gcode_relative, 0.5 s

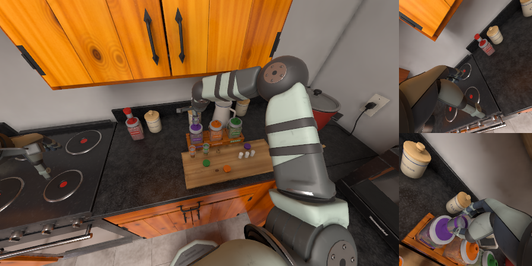R 620 -248 209, 3 0 -100, 94 -34 3, 25, tips 13 19 104, 19 56 104, 5 57 104, -9 37 47. L 468 233 351, 0 0 -100, -100 0 0, 81, tips 13 10 103, 18 -89 104, 3 -89 105, -11 -90 102. Base. Camera 119 -31 669, 62 -30 -73, -43 -90 0

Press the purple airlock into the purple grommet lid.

T1 G91 G1 X2.3 Y2.0 Z22.4 A0.0 B0.0 C0.0 S9.9
T2 G91 G1 X1.5 Y-1.4 Z-0.3
